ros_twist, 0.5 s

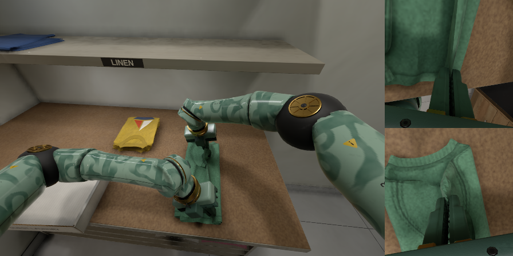R 605 -5 58, 22 -24 -95, -5 -97 23, 4. L 362 -29 39, 1 -50 -86, 1 -86 50, 3. Base. Head 6 40. Camera 179 8 515, 76 7 -65, 10 -100 0

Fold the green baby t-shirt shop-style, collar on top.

right_twist: {linear: {x: 0.003, y: 0.014, z: -0.044}, angular: {x: -0.07, y: 0.00, z: -0.01}}
right_gripper: {position: 0.003}
left_twist: {linear: {x: -0.001, y: 0.010, z: -0.026}, angular: {x: -0.14, y: 0.00, z: 0.00}}
left_gripper: {position: 0.001}
cmd_vel: {linear: {x: 0.000, y: 0.000}, angular: {z: 0.000}}
head: {pan: 0.00, tilt: 0.00}
